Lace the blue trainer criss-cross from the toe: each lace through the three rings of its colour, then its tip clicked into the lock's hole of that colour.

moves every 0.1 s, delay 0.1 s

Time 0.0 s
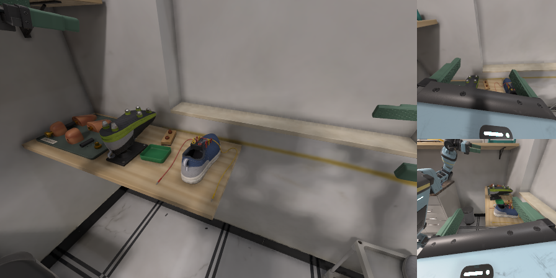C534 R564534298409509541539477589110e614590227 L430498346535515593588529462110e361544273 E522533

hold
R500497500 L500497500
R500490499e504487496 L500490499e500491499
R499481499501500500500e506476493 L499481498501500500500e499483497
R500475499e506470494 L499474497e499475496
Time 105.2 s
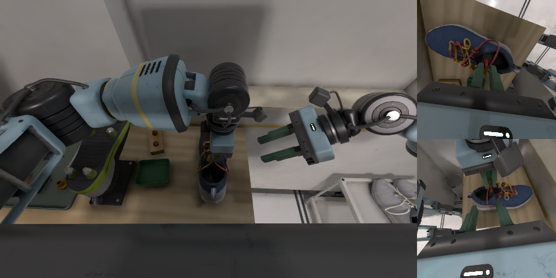C555 R534587303422563506504495600040e638547254 L506603307495600500499500400014e433556303 E500554

R504499502501500494500 L498484500e496477502
R505498502501500494500 L494474499500500498500e490477502
R505499502501501494500 L488472499500500496500
R505499502501501494500 L478478499501501490500
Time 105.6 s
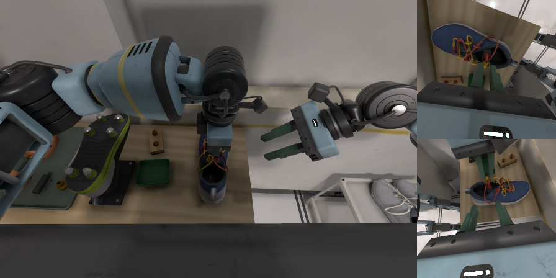C555 R536586304428569507504494600040e637545255 L503593307498600500499500400014e428547303 E500554

R504498502501500494500 L470486498501501485526
R504499502501500494500 L465493498501501483500
R504498502501500494500 L464494498502502482500
R506498502501500494500 L464494498502502482500
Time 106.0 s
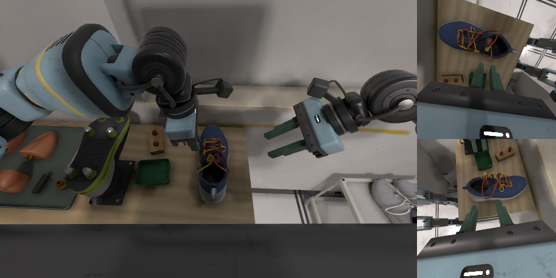C555 R538585305435575509504492600040e637543256 L489588306523597503497503400014e402552296 E500554

R505498502501500494500 L463494498502501482500
R505499502501501494500 L463494498502501482500
R505499502501500494500 L464494498502501483500
R504498502500500496500 L471494498501501486500
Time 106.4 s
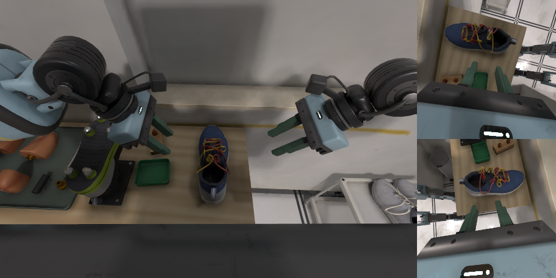C555 R540584305442581510503490599040e636541258 L473585305548587505497507400040e377557277 E500554

R503499502500500497500 L480496499501501490500
L490498500
L497500500500500499500
hold
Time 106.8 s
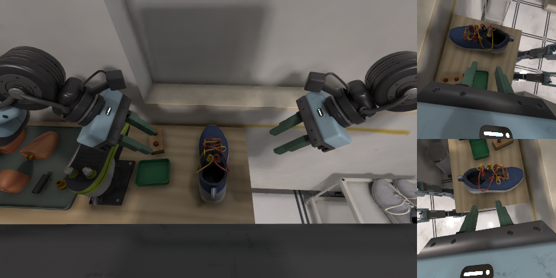C555 R541584306444582510503490599040e636541258 L468584305556582505497509400040e370557269 E500554

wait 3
R500500499
R500500498
hold
hold
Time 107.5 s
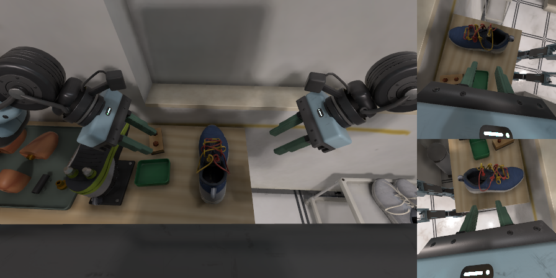C555 R541584305444582510503490599040e636541258 L468584305556583505497508400040e370558269 E500554

hold
hold
hold
hold
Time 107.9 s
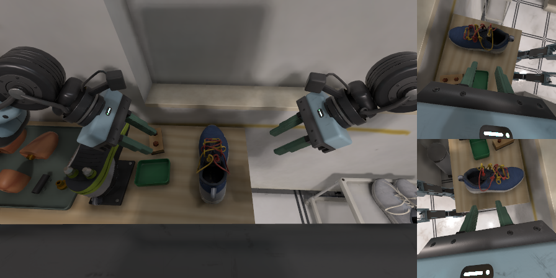C555 R541584305444582510503490599040e636541258 L468584305556583505497508400040e370558269 E500554

hold
hold
hold
hold
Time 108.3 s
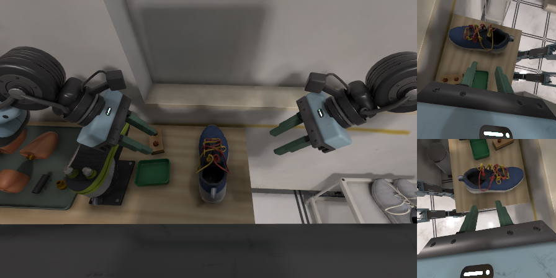C555 R541584305444582510503490599040e636541258 L468584305556583505497508400040e370558269 E500554

done
